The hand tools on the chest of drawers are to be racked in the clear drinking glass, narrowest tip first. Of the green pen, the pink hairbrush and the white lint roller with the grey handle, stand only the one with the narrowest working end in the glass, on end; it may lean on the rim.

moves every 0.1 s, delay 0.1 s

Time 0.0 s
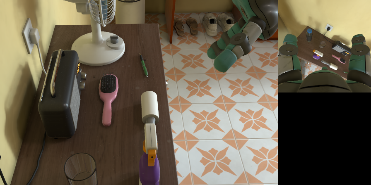C545 R526572355417552481485512598133t500420620i570540620m430540620e654537295

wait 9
R501500501501500500500
R502504508506497500500t500504500i497498500m503498500
R504508516511494499500t500507500i494496500m506496500
R504512523517491499500t500510500i492495500m508495500
R504515526521489498500t500510499i491495499m509495499
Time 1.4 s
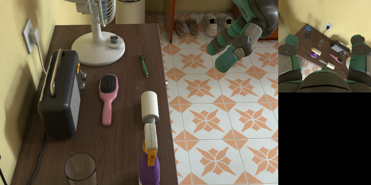C545 R527575359418554482479501598128t500425620i565537620m435537620e650535295

R503517528523487498500t500511499i491495499m509495499
R502518528523486498500t500511499i491495499m509495499
R501519529523486497500t500511500i491495500m509495500
R501519529524486496500t500511500i490494500m510494500
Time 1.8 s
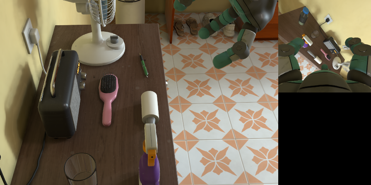C545 R528582371422561486460469586103t500439619i554531619m446531619e641531300

R500520529523485496500t500511500i490494500m510494500
R499520528523484496500t500511499i490494499m510494499
R498521528522484496500t500512496i490494496m510494496
R498521528522484495500t500511494i490494494m510494494
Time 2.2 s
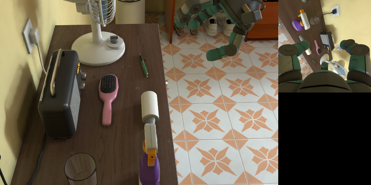C545 R528591384428569491441446559077t500452619i543525619m457525619e632528309

R497521528522483494500t500511492i490494493m510494493
R497521527521482494500t500511493i490494493m510494493
R497521527521482494500t500511496i490494495m510494495
R497521527521482494500i493496498m507496498
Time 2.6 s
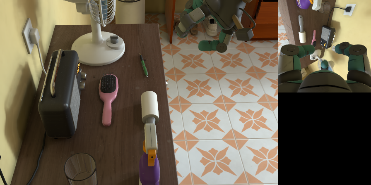C545 R526601396435576497425437523049t500466610i531518611m469518611e624526319

R496521527520482494500t500503497i495497496m505497496
R496522527519482493500t500501500i499499500m501499500
R496522527519481492500t500503500i497498500m503498500
R496522527518480492500t500504498i495497497m505497497
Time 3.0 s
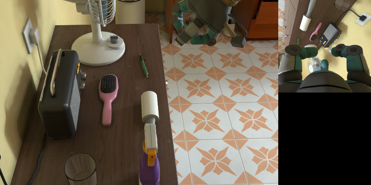C545 R525610408443582503419444483038t500471609i526515609m474515609e616527329

R495523527518480492500t500500501i499500500m501500500
R495523527517480491500t500501500i499499499m501499499
R495523526517480490500t500505497i494496496m506496496
R495523526516479490500t500500501i500500501m500500501
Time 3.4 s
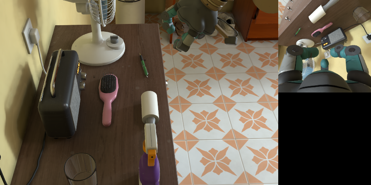C545 R522620419451587509425463446032t500473609i523513608m477513608e607529340

R495523526516479490500t500501500i498499500m502499500
R495524526515479490500t500498502i503501503m497501503
R494524525514479490500
R494524525514479489500
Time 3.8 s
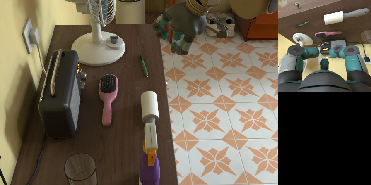C545 R520631431460590515443489418029t500475609i522512609m478512609e599534351

R494524525514478488500
R493525524513478488500
R493525524512478488500
R493525524511478487500
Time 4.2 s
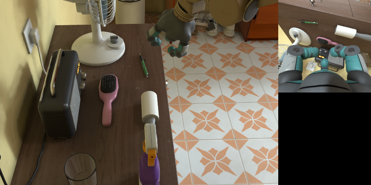C545 R517642442470593522473514405032t500474609i523513610m477513610e590541360

R492526524510478487500
R492527524510478486500
R492529525509479486500
R491531525508480487500
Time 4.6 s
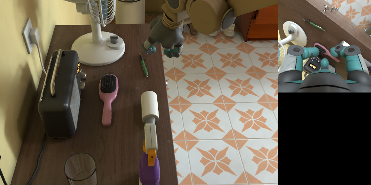C545 R514654452481594528510530405032t500474609i523513610m477513610e581551370

R490533524505487492500
R490532522503494496500
R492526517
R494520512
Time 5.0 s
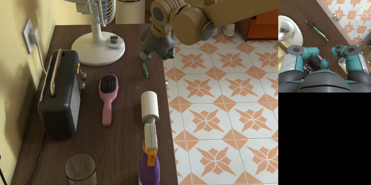C545 R509668462486594531529534411032t500474609i523513610m477513610e574563378

R497511506
hold
hold
hold
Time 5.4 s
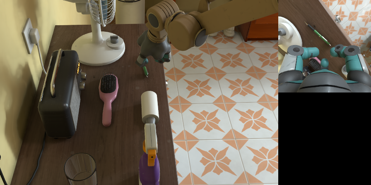C545 R508672465486594531529534411032t500474609i523513610m477513610e573566380

hold
hold
R497508504
R494518508
R493527510499501500500
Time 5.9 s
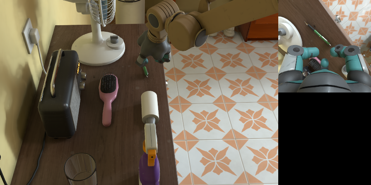C545 R507674466486594531529534411032t500474609i523513610m477513610e571569382

R494529508
R496525506
R497519505
R499510503
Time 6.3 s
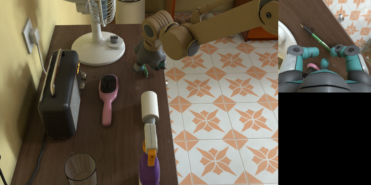C545 R505686469486594531528533410032t500474609i523513610m477513610e568579386

hold
hold
hold
R499500500
R499501500
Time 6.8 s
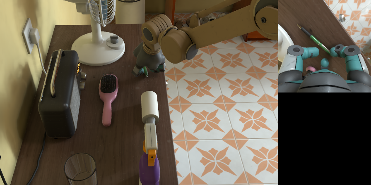C545 R505688470486594531528533410032t500474609i523513610m477513610e568580386

R499503500501501500500
R500504500
R500504500
R501504500
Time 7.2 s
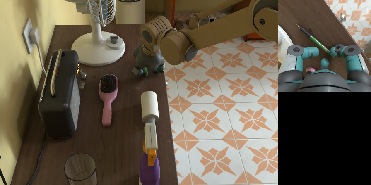C545 R504689470486594532527534410032t500474609i523513610m477513610e567581386

R501504499
R500504499
R500504500
R500504500
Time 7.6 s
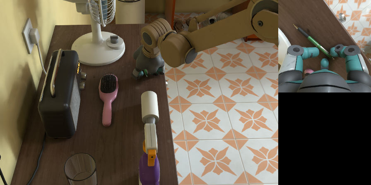C545 R504691469486594532527534410032t500474609i523513610m477513610e567582387

R500499500
hold
R500500500
hold
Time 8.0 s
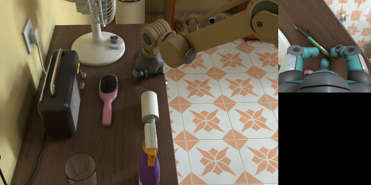C545 R504691469486594532527534410031t500474609i523513609m477513610e567582387

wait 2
Rm501500500
Rt500504500i497498500m504498500
Ri496498500
Rt500505500i496498500m505497500
Rt500505500i495497502m506497503
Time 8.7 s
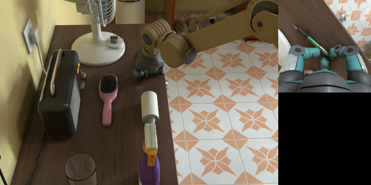C545 R504691469486594532527534410024t500478609i520511610m480511610e567582387

Rt500505500i495497503m506497502
Rt500505500i494497501m506497500
Rt500505500i494497500m505497499
Rt500505500i495497499
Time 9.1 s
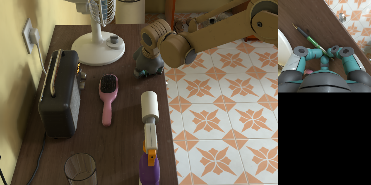C545 R504691469486594532527534410012t500484610i515508612m486508612e567582387

Rt500505500i500500501m499500500
Rt500505500i501501500
R500501501t500505499
R500503501t500504498
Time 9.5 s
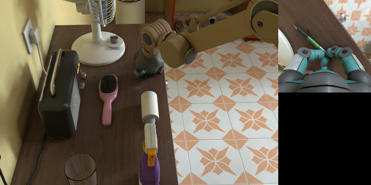C545 R504691470486594532527534410009t500490609i515509613m485509612e567582387

R500504501t500500499i498499498m501499499
Rt500500499i495497496m504498497
R499503501
R499503501m504498497
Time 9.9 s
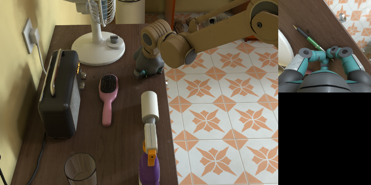C545 R504691470486594532527534410006t500492606i514508611m486508612e567583387

Ri495497497m505497497
R499504501t500500501i495497496m505497496
hold
hold
hold
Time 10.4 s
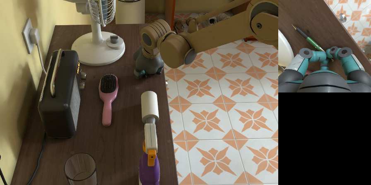C545 R504692470486594532527534410004t500493605i513507611m486508612e567583387

hold
R500505501
hold
hold
R499500501
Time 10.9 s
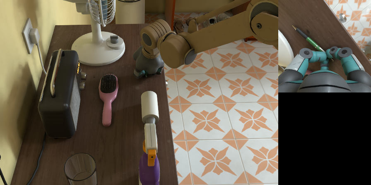C545 R504692470486594532527534410004t500493605i513507611m486508612e567583387

R499495501
R500488500t500499501i495497496m506497495
R501480499
R500475500
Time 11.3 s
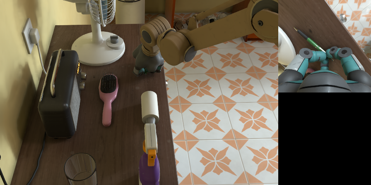C545 R504687470486594531527534410005t500493606i513507611m486508612e568580386

R500473500
R500474500
R500478500
R500487500
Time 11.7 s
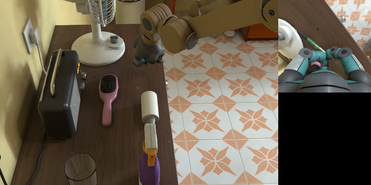C545 R504676470486594531527534410005t500492606i513507611m486508613e570573383

hold
hold
hold
R498491492498501501500
R495482482495501502500
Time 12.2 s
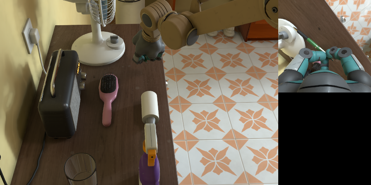C545 R504675470486594531527534410005t500492606i513507611m486508613e570571383

R492475473492502503500
R489473467489502504500
R487473462488502504500
R486474458487503503500
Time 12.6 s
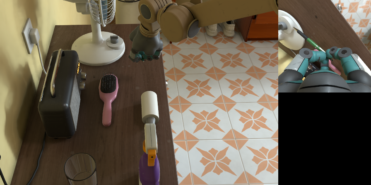C545 R500665458482597519523523405005t500492606i513507611m486508613e572562376

R486476456487503502500
R485477455487502502500
R485478455486502502500
R485480454486501501500
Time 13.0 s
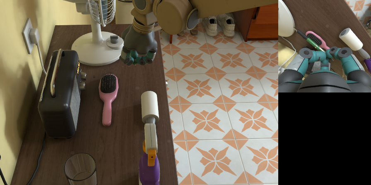C545 R494654439480598502519506402005t500492606i513507611m486508613e573556369

R485482454486501500500
R484482453486501499500
R484483453487501499500
R484484453487501498500
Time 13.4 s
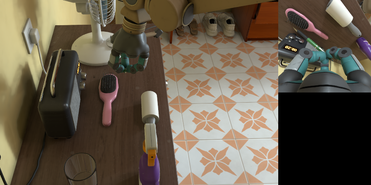C545 R487646419480597483517486402005t500492606i512507611m486508613e572552363

R484486452486500497500
R483487453486500497500
R483488452487500496500
R484488451487499496500
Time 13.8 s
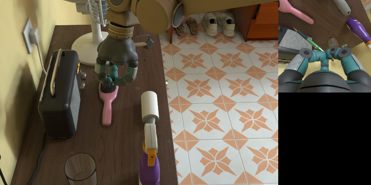C545 R480640398484592465515467407005t500492606i512507611m486508613e570551358

R484490451487499495500
R483492452488499495500
R483494451488498494500
R483495451488497494500
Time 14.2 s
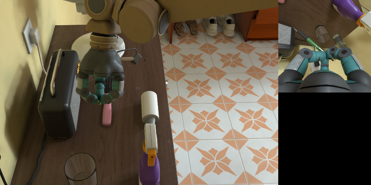C545 R474636377492586449513450414005t500492606i512507611m486508613e564553354

R483497451489497494500
R483500452490498494500
R485504456492498495500
R488507463496499497500
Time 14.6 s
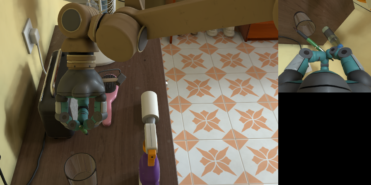C545 R467636356501577437511437423005t500492606i512507611m486508613e558558349

R491508472
R494507480
R497505490
hold
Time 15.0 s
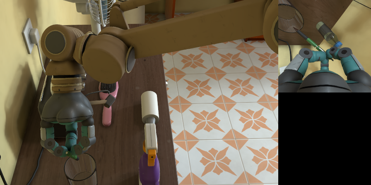C545 R463639345503576435510435424005t500492606i512507611m486508613e555559346

hold
hold
hold
R500505505
R500512510499500500500
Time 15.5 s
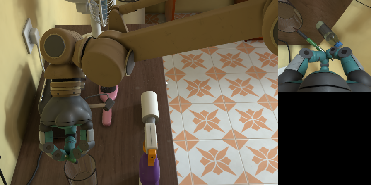C545 R463639345503576435510435425005t500492606i512507611m486508613e555560347

R499519511
R499524510500499501500
R500527508500499501500
R501529506
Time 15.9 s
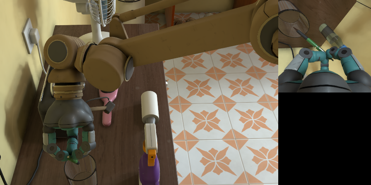C545 R463648349503575434511435425005t500492606i512507611m486508613e551565350

R501528503
R500525501
R500521501
R500517501
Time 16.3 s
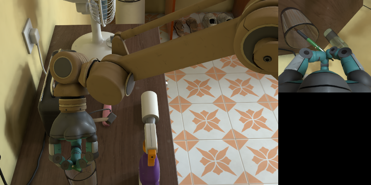C545 R463660351503575434512434425005t500492606i512507611m486508613e548571352

R501512500
R501509499
hold
R500501500
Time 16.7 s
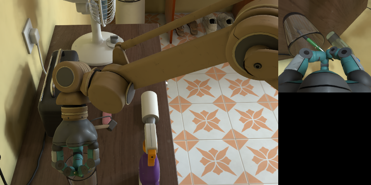C545 R463665351503575434512434425005t500492606i512507611m486508613e547574352

hold
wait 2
Rt500497501i497498498m504498496
Rt500493503i501500500m501499498
Rt500490503i503502501m499501499
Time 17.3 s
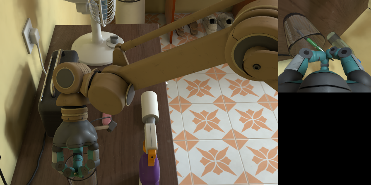C545 R463665351503575434512434425006t500491607i512507611m486508613e547574352

Rt500491502
Rt500495501i503502501
R500499501
R500494503i501500500
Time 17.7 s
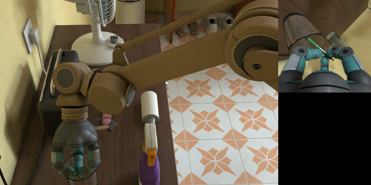C545 R463665351503575434512435425015t500482609i516509612m485509612e547574352

R500489507t500498500i502501497m498501498
R500483510t500494500i505503497m495503498
R500478513t500491500i508504498m492505498
R500473515t500489500i510506500m490506500
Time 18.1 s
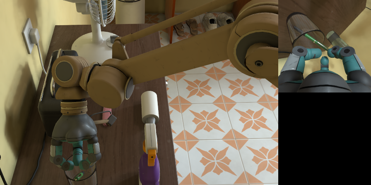C545 R462660354503575434512435425021t500478609i518511609m482510610e549571353

R500469517t500489500i510506500m489506500
R500466519t500489503i511506503m489506503
R499465519t500489506i511506506m489507506
R499467517t500492506i508505506m491505506
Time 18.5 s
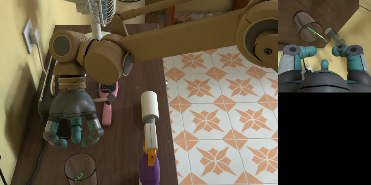C545 R462646362503576435512435425048t500465611i529517611m471517611e552568355

R500471515
R500477512
R500482510
R500490505
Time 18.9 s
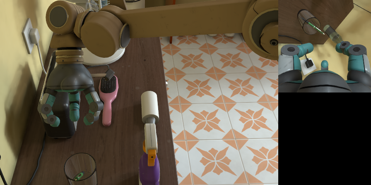C545 R462635368503575434512435425062t500459616i536521616m464521616e554566357

hold
hold
hold
hold
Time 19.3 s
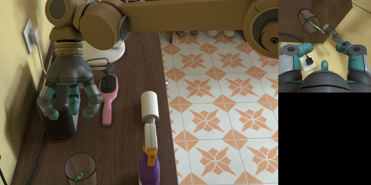C545 R462633369503575434512435425062t500458616i536521616m464521616e554566357

hold
hold
hold
hold
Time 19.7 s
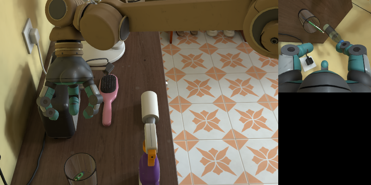C545 R462633369503575434512434425062t500458616i536521616m464521616e554566357

hold
hold
hold
hold
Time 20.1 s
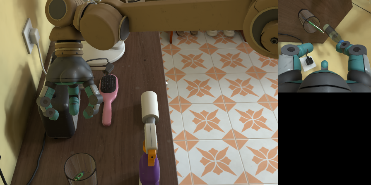C545 R462633369503575434512434425062t500458616i536521616m464521616e554566357

done
